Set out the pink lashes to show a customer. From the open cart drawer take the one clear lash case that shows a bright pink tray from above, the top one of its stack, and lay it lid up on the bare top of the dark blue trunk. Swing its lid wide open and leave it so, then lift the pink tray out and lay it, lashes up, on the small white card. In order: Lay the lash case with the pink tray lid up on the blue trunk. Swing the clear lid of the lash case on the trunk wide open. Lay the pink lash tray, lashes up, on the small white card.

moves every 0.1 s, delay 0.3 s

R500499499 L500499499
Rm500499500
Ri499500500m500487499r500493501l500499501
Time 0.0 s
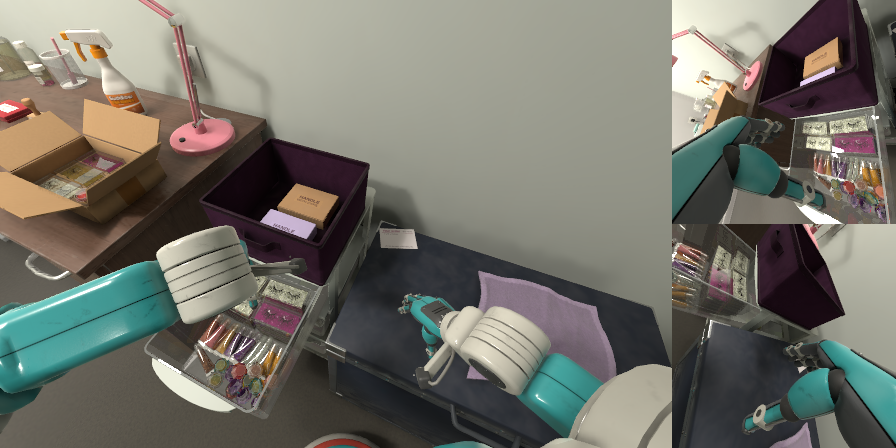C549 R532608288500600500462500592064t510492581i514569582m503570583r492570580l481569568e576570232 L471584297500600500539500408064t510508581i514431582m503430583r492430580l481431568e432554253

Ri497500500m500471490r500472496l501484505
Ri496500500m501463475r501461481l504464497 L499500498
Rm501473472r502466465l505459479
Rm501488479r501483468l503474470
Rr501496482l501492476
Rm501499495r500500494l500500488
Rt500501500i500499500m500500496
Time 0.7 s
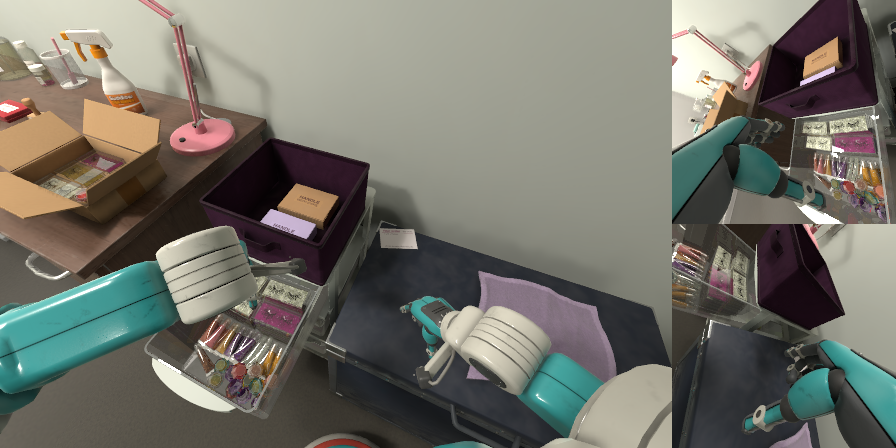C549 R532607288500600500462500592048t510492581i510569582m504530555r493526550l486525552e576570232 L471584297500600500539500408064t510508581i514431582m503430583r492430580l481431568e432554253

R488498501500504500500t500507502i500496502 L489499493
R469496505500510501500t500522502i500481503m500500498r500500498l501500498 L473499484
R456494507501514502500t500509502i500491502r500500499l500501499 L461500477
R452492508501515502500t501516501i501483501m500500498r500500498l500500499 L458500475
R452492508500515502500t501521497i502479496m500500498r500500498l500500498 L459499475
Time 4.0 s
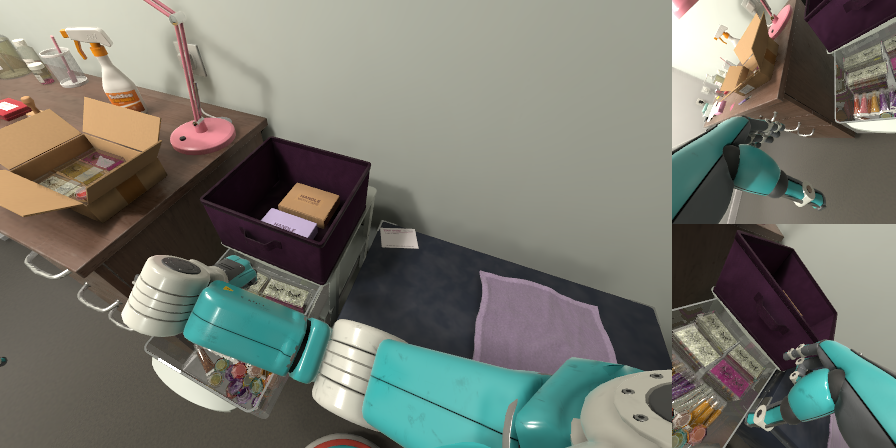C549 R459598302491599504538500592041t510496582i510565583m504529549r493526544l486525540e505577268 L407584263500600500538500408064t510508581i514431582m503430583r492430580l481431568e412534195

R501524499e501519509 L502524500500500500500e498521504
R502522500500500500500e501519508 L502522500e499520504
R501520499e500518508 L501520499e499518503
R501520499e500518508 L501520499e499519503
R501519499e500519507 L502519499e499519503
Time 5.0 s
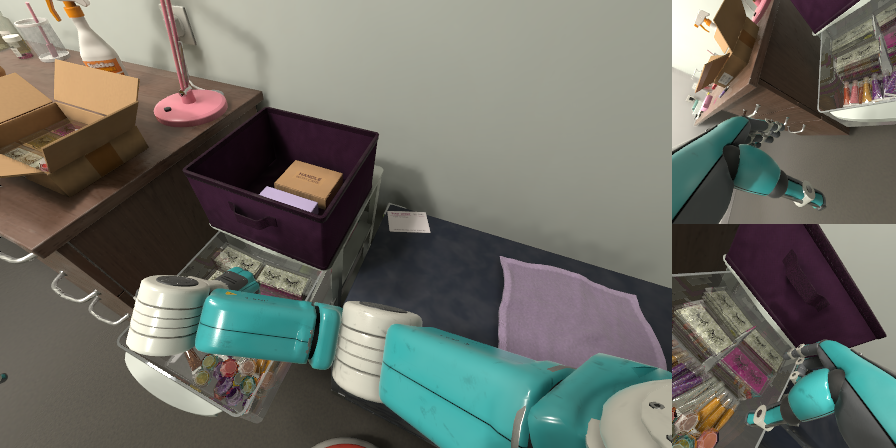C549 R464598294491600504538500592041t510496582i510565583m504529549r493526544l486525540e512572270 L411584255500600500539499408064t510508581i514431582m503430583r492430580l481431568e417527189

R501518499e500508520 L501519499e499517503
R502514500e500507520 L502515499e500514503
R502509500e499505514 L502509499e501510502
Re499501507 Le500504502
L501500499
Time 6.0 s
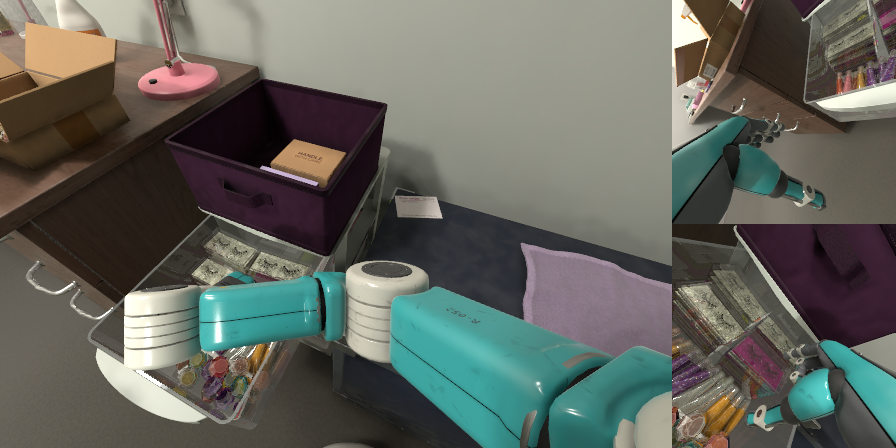C549 R464595294491600503537500593041t510496582i510565583m504529549r493526544l486525540e513566280 L413581254500600500540500408064t510508581i514431582m503430583r492430580l481431568e419522190

R507523511
R507521510
R505513506500499500500
R503505502
hold
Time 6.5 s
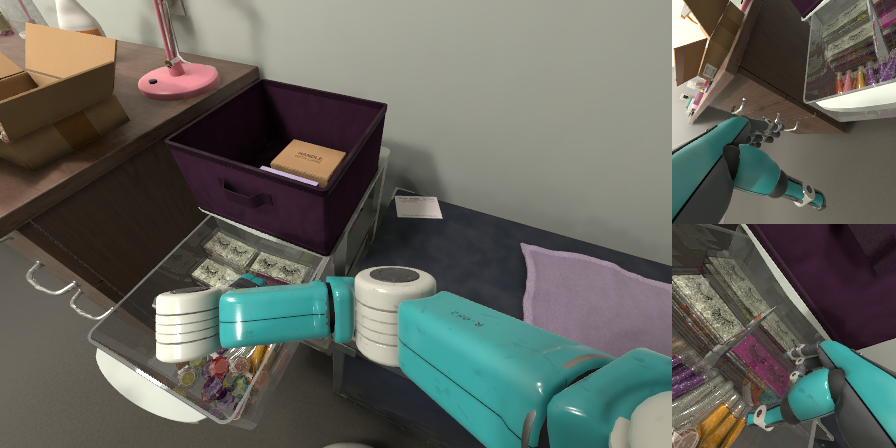C549 R467604299490599504537500593041t510496582i510565583m504529549r493526544l486525540e516568280 L413581254500600500540499408064t510508581i514431582m503430583r492430580l481431568e419522190

hold
R502504502
R504508505
R505510506
R504508507
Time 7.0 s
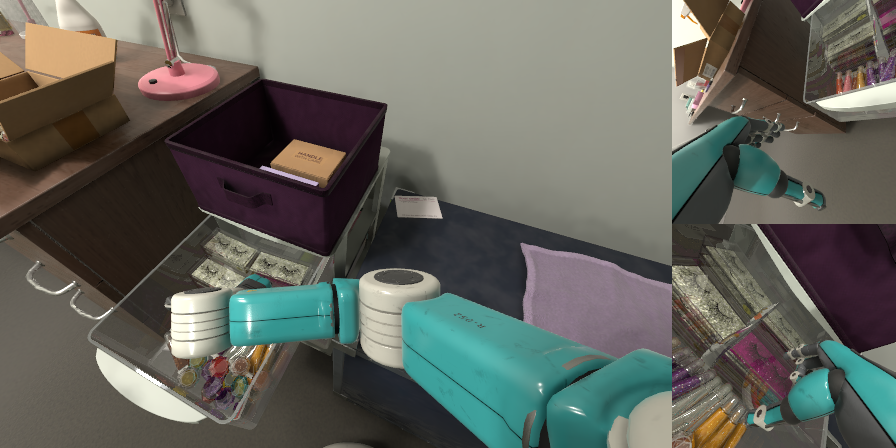C549 R467606300490599504536500593041t510496582i510565583m504529549r493526544l486525540e517569280 L413581254500600500540499408064t510508581i514431582m503430583r492430580l481431568e419522190

R504505508
R505502509
R505500509
R505500509
R503502505
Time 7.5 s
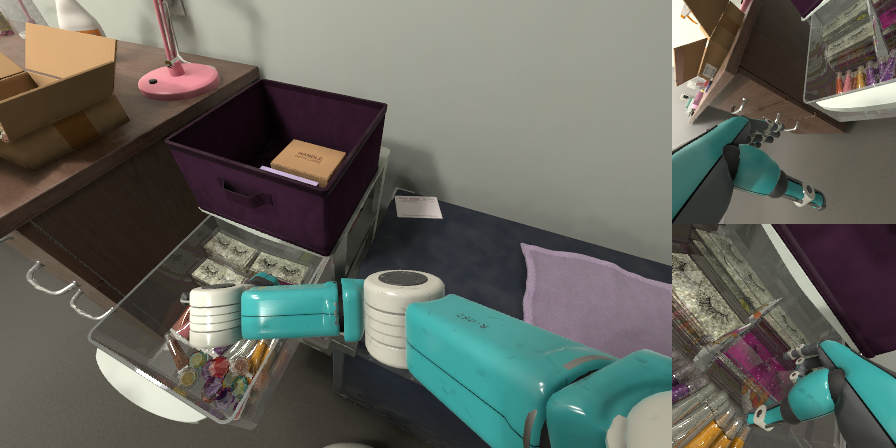C549 R469610304490599504536500593041t510496582i510565583m504529549r493526544l486525540e519569280 L413581254500600500540499408064t510508581i514431582m503430583r492430580l481431568e419522190

R501503500
R500502496
R499500495
R499499493
R499499492
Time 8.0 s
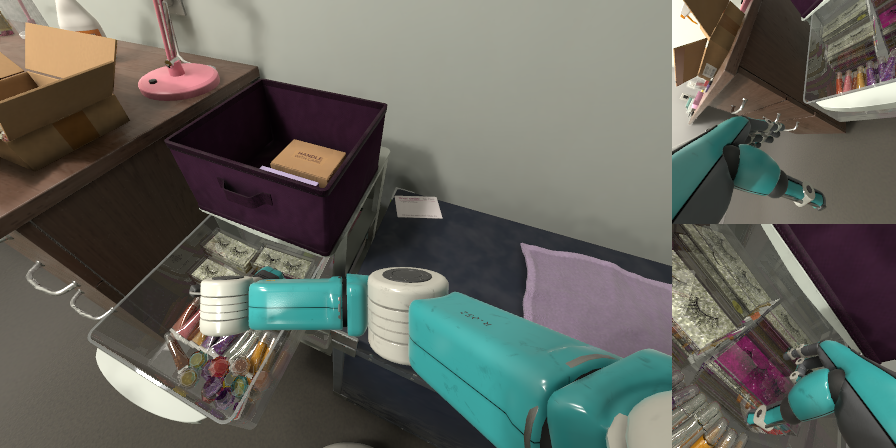C549 R470611306490599504536500593041t510496582i510565583m504529549r493526544l486525540e519569280 L413581254500600500540499408064t510508581i514431582m503430583r492430580l481431568e419522190

R498500492
R498500492
hold
hold
R501499499
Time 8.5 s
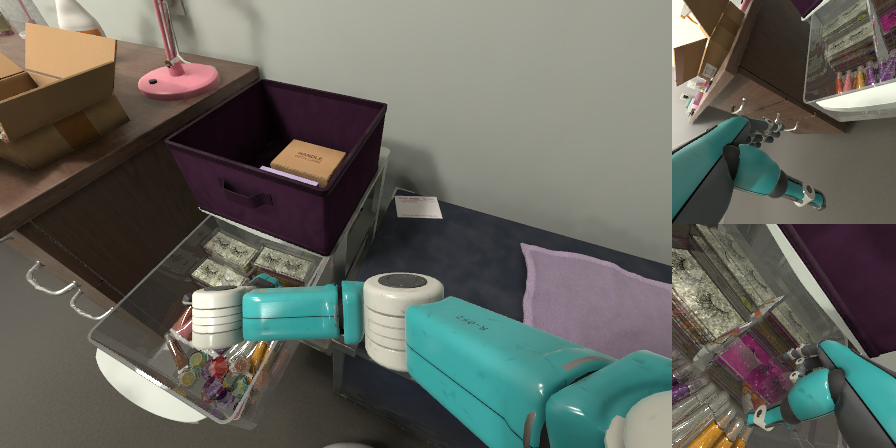C549 R468611302490599504536500593041t510496582i510565583m504529549r493526544l486525540e518570279 L413581254500600500540499408064t510508581i514431582m503430583r492430580l481431568e419522190

hold
hold
R502500501
R502501503500501500500
R502503502
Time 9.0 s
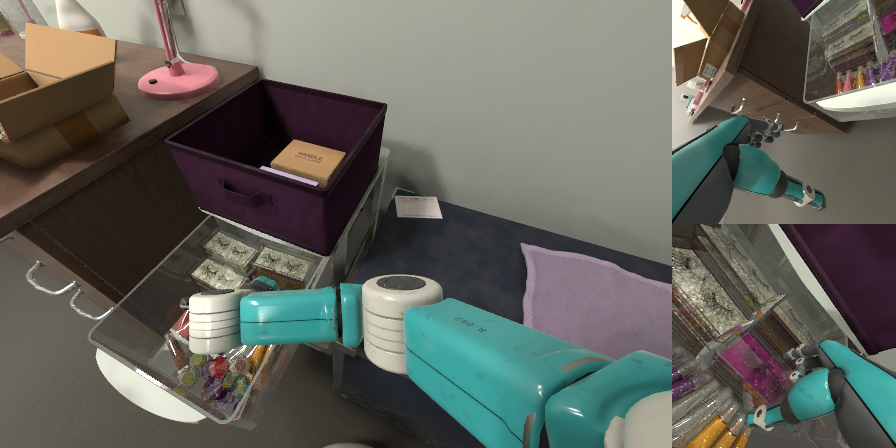C549 R468611302490599504536500593041t510496582i510565583m504529549r493526544l486525540e518570279 L413581254500600500540499408064t510508581i514431582m503430583r492430580l481431568e419522190

R501505500
R501505499
R501503499
hold
R501500500
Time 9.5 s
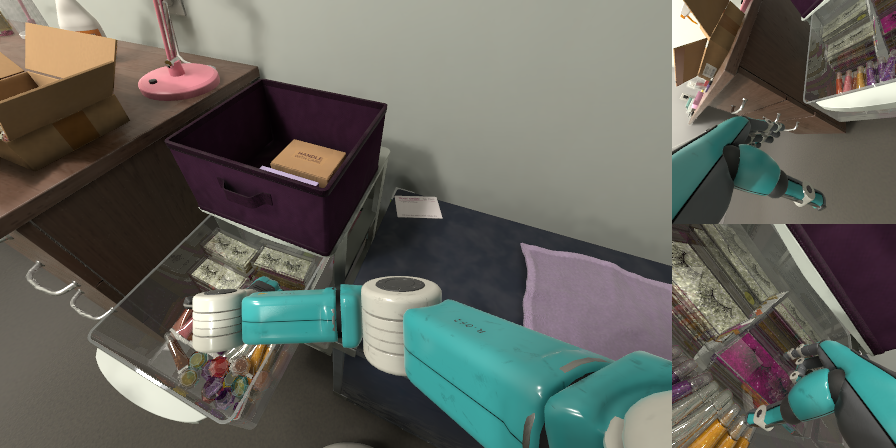C549 R468613303490599504537500593041t510496582i510565583m504529549r493526544l486525540e518570278 L413581254500600500540499408064t510508581i514431582m503430583r492430580l481431568e419522190

hold
hold
hold
Rt500506500i500495500
hold
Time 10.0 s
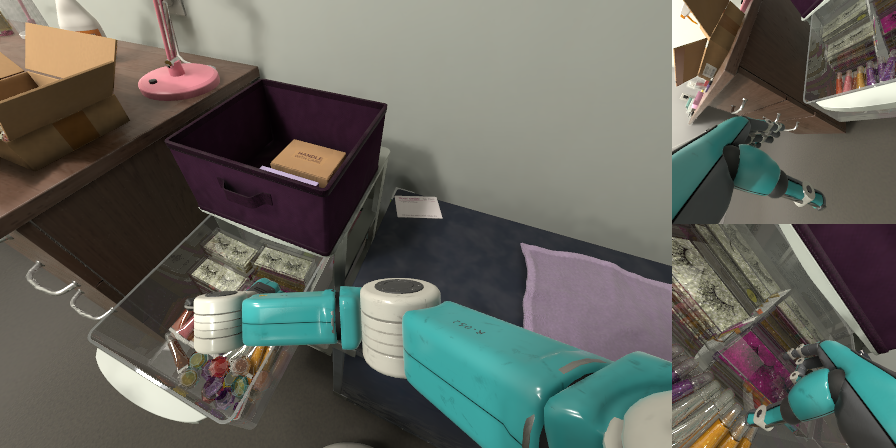C549 R468614303490599504537500593041t510496582i510565583m504529549r493526544l486525540e518570278 L413581254500600500540499408064t510508581i514431582m503430583r492430580l481431568e419522190

Rt500505500i500495500
Rt500504500i500495500
Rt500504500i500495500
Rt500505500i500495500
Rt501511500i501490500m500500498r500500498l501500498
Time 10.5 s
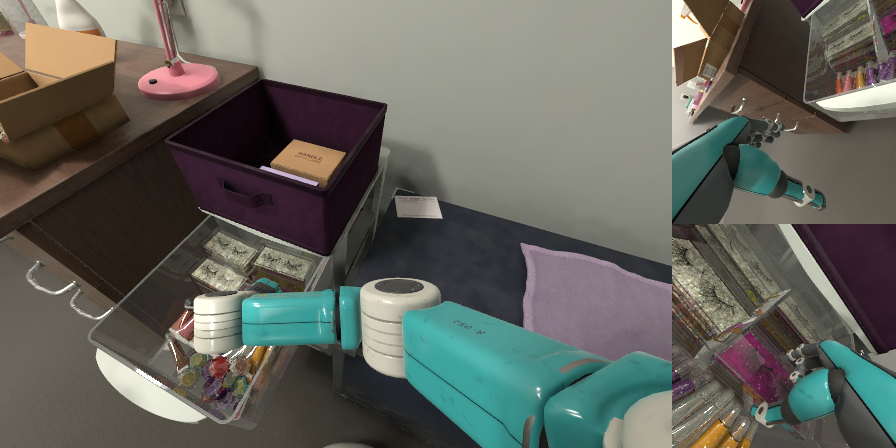C549 R468614303490599504537500593031t510503582i510558583m504529549r493526544l486525540e518570278 L413581254500600500540499408064t510508581i514431582m503430583r492430580l481431568e419522190

Rt500515499i501485499
R501496499m500500498e499496504
R501488499t500516498i501484498m500500498r500500498l501500498
R501479498t501516498m500500498
R499471495m500500498r500500498
R498466492m500500498r500500498l500500498
R497462490
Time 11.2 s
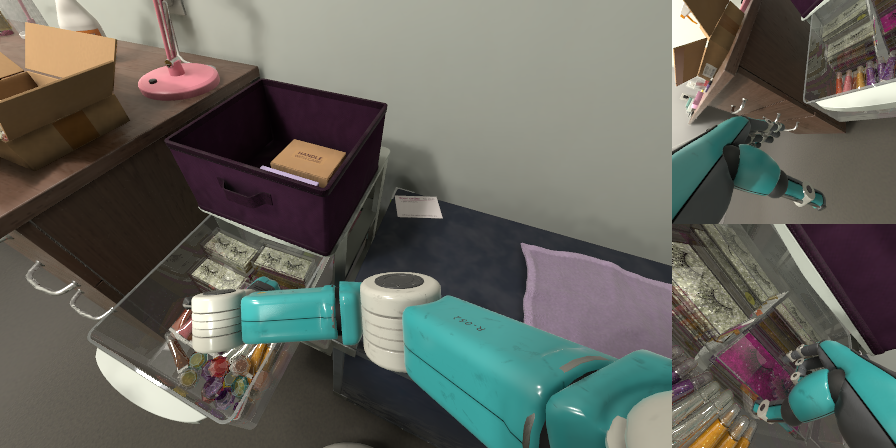C549 R468609302490599504537500593029t510505582i510557583m504529546r494526541l487525537e518569280 L413581254500600500540499408064t510508581i514431582m503430583r492430580l481431568e419522190

R498466490
R499480494t501515499i501486499m500500498r500501499l500501499
hold
Rt501514499r500501499
Rt501515499i501485499m500501499
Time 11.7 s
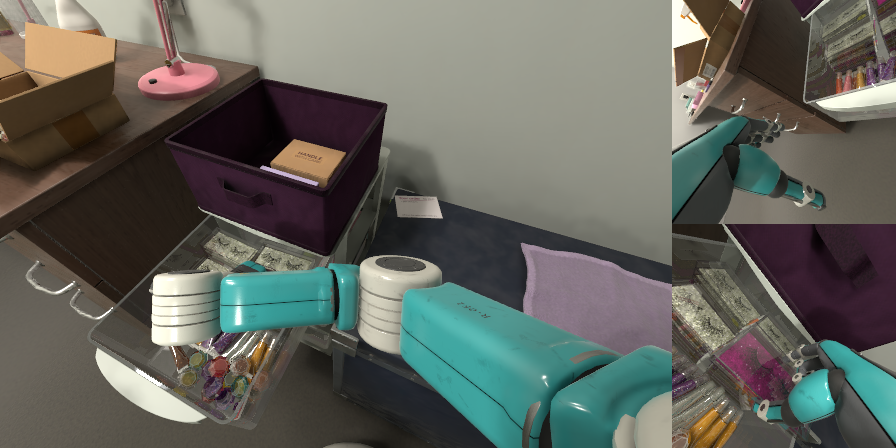C549 R467593298490599504537500593029t510505582i510557583m504529544r494526539l486525535e516565282 L413581254500600500540499408064t510508581i514431582m503430583r492430580l481431568e419522190

Rl500501500
Rr500501499
hold
R504499499i501484498l500501499e502497503
R519498492501496501500e518489516
R538497484500492501500e536482525
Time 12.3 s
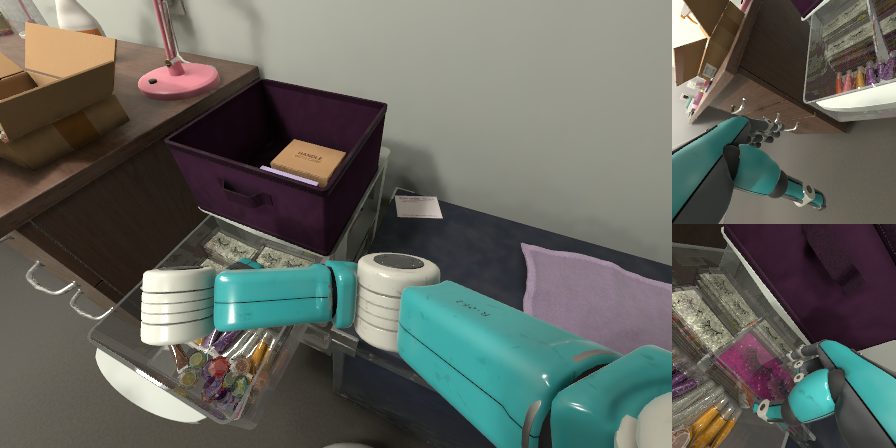C549 R467593298490599504537500593029t510505582i510557583m504530542r494528537l486527534e516565282 L413581254500600500540499408064t510508581i514431582m503430583r492430580l481431568e419522190

R551498480499490499500e544481523
R553499479499490499500e545484515
R551499486500490500500e546482511
R549500497500490500500e550481506
R547502512500491499500e558480499
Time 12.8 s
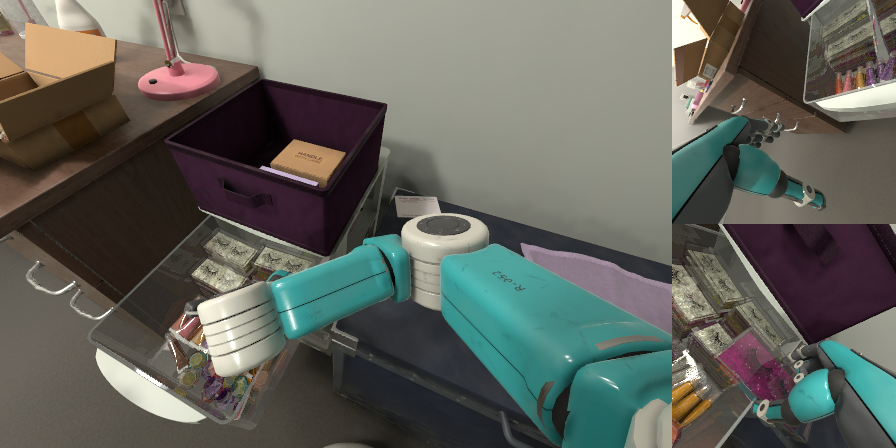C549 R485592291489599503525500597030t510504582i509557583m504530542r494528537l486528533e533558291 L413581254500600500540499408064t510508581i514431582m503430583r492430580l481431568e419522190

R545504524500491500500e562480488
R544505530500491500500
R544505533500491500500
R544504533500491500500
R544504533500492500500
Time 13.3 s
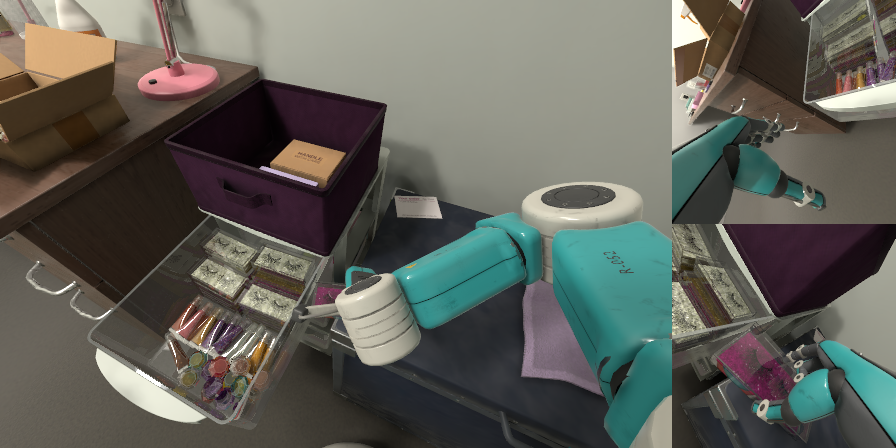C549 R507593302489599501509500600030t510504582i509557583m504530542r494528537l486528533e560546291 L409581259500600500539500408064t510508581i514431582m503430583r492430580l481431568e415521194

R544505533500492500500
R544505533500491500500
R543505532500491500500
R542505532500491500500
R540507530500491500500
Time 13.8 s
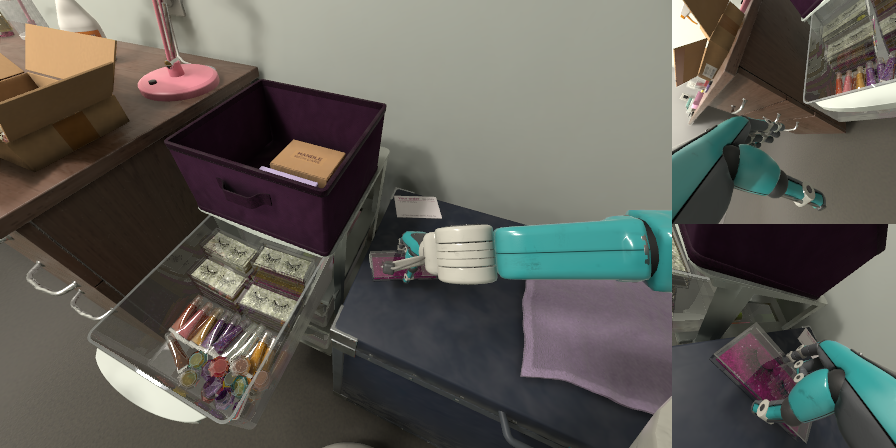C549 R532597321490599498491501600030t510504582i509557583m504530542r494528537l486528533e577538277 L409581259500600500539499408064t510508581i514431582m503430583r492430580l481431568e414521194

R536509527501491500500t500516498
R524517519502494500500
R512525509
R504523502
R501515499
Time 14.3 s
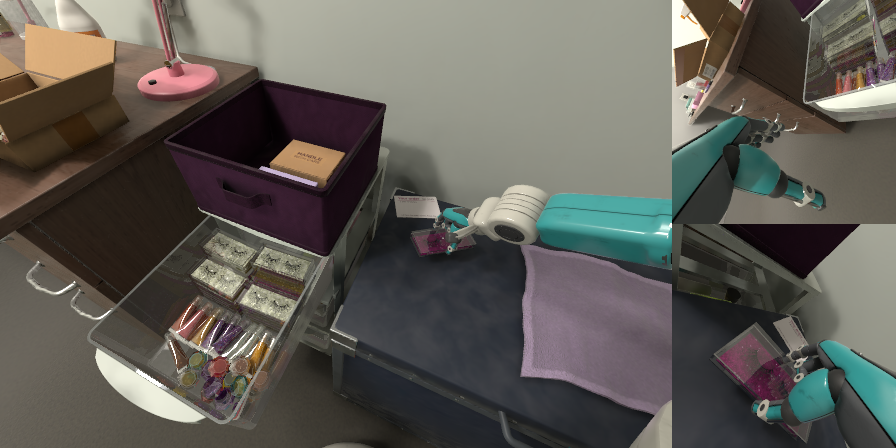C549 R549602334489599498479500598030t510504582i509557583m504530542r494528537l486528533e577538277 L409581259500600500539499408064t510508581i514431582m503430583r492430580l481431568e414521194

R500508499i502486499
R500505499t501515499
hold
hold
Rt501512499i501488499
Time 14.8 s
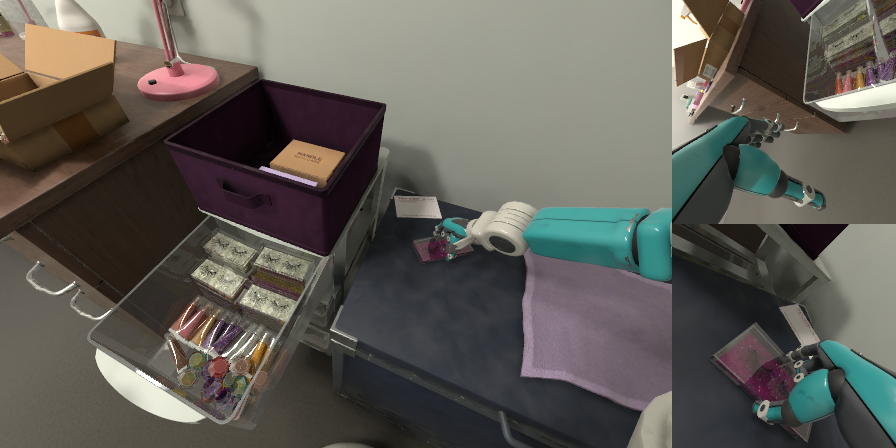C549 R550610335490599498478500598030t509504582i510557583m504530542r494528537l486528533e574542280 L409581259500600500539499408064t510508581i514431582m503430583r492430580l481431568e414521194

Rt500505500i500495500
Rt500499500i500501500
Rt500497500i500503500
Rt500495500i500505500
Rt500495500i500505500m500499503r500499502l500500501
Rt500497500i500503500m500500504r500499504l500498503
Rm500500504r500499503l501498503
Rm500500504l500499502
R499497498501500495500r500500501l500500501
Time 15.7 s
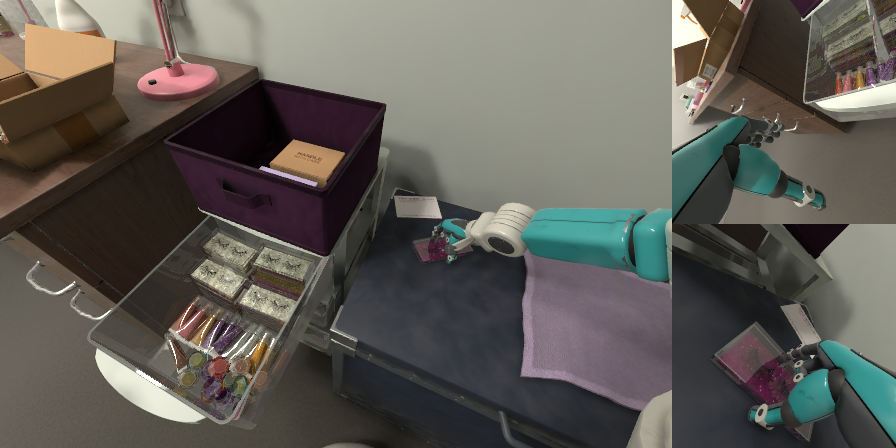C549 R550610335490599498478500598039t509498582i510564583m504529544r494527539l486528534e574542280 L409581259500600500539499408064t510508581i514431582m503430583r492430580l481431568e414521194

R498493498502500490500m500499503l500500501
R499493499502500492500r500500503l500499503
hold
Rr500499502
Rr500500501
